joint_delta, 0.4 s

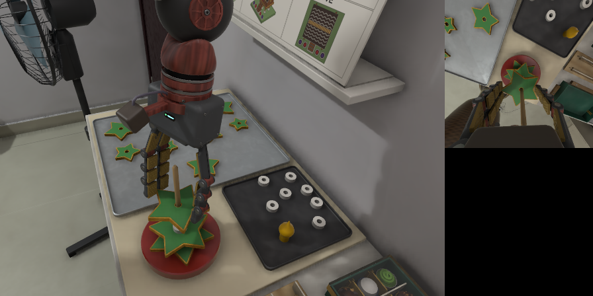R joints 8 21 22 88 -7 58 -31, 590 -103 132, -16 -8 -98, 46 -89 -1, 76. Torso joints 233. Camera 518 -402 497, 34 68 -65, 91 -41 4

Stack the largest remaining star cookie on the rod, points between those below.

R498530516492493473509514
